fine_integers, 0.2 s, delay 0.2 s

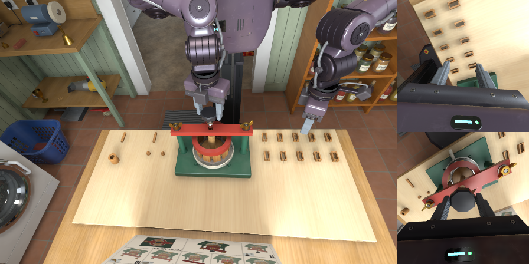R 403 -52 254, 0 0 -100, 37 93 0, 53. L 396 241 193, 0 0 -100, 92 -40 0, 54. Base. Camera 832 -1 728, -60 -13 -79, -7 99 -11
40297,-5161,25448,5853,30832,-50,5322,39567,24096,19278,26290,17171,-51,5413,0,0,0

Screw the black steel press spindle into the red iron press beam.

40261,-5180,23062,5851,30828,-44,4330,39585,24094,19265,26302,17179,-40,5413,-3,-10,1
